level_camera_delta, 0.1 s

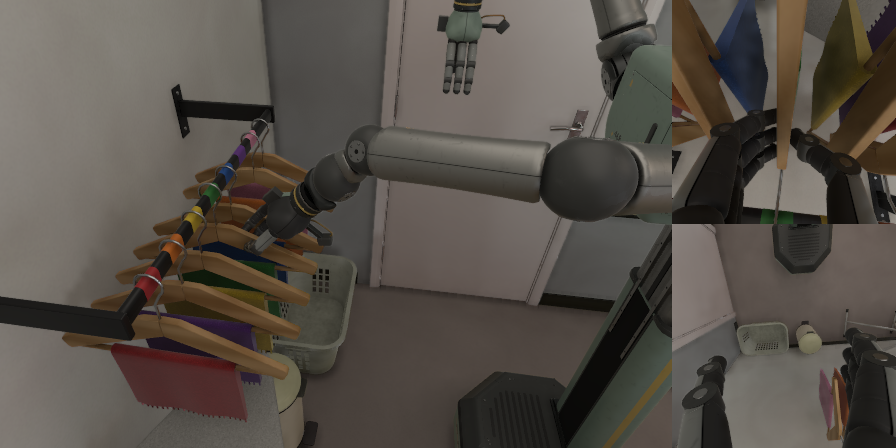R 288 339 1036, 0 100 0, -16 0 -99, 126, tips 0 -75 145, 23 74 147, 0 74 147, -23 74 147. L -157 521 632, -68 71 17, -21 4 -98, 6, tips 0 13 144, 23 -11 146, 0 -11 146, -23 -11 146. Base. Camera 1729, 0 60 80, 100 0 0

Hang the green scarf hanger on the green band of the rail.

R500500500 L498506501500500500494t500494498i500504499m500504499r500504499 B500500500
